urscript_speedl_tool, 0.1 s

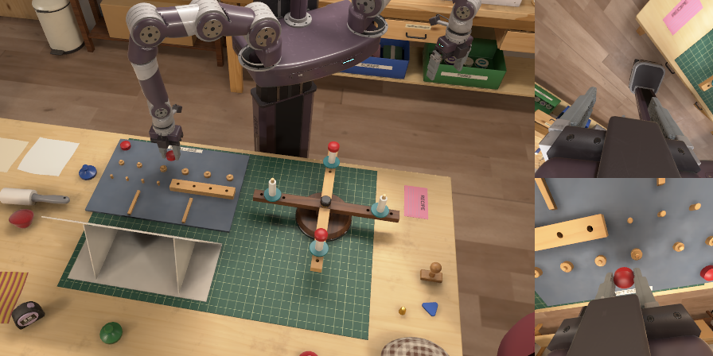R -331 1237 1089, 0 100 0, -98 0 18, 35. L 549 997 1223, 0 100 0, -91 0 -42, 94. Base. Camera 1311, -1 78 62, 100 1 0

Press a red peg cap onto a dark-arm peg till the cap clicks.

speedl(in_tool([0.178, -0.200, -0.058, 0.00, 0.00, 0.00]), a=5) # right
rq_move(252) # right
speedl(in_tool([0.005, 0.000, 0.001, 0.00, 0.00, 0.00]), a=5) # left
rq_move(0) # left
set_base([0.000, 0.000, 0.00])
